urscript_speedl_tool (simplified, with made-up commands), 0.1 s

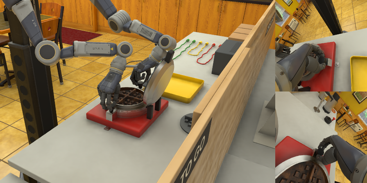R -94 583 966, 0 100 0, -52 0 -86, 23, tips 15 29 124, 24 67 125, 6 68 125, -10 40 62, -21 39 56. L 32 583 1189, 0 100 0, 100 0 9, 22, tips 15 -31 123, 26 -66 125, 8 -68 125, -10 -40 63, -21 -39 57. Base. Camera 1484, 1 47 88, 100 -3 0

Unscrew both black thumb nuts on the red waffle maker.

right: speedl(in_tool([-0.008, 0.002, -0.001, 0.05, 0.05, -2.00]), a=5)
right: rq_move(233)
right: set_thumb([-0.010, -0.022, 0.001])
right: set_index([0.000, 0.020, 0.000])
right: set_middle([0.001, 0.010, 0.000])
right: set_ring([0.000, 0.000, -0.009])
right: set_little([0.000, 0.000, 0.000])
left: speedl(in_tool([0.003, 0.002, 0.008, -0.06, 0.01, -2.00]), a=5)
left: rq_move(237)
left: set_thumb([-0.013, 0.039, 0.030])
left: set_index([0.001, -0.024, 0.019])
left: set_middle([0.009, -0.022, 0.020])
left: set_ring([0.000, 0.000, 0.000])
left: set_little([0.002, -0.010, -0.008])
set_base([0.000, 0.000, 0.00])
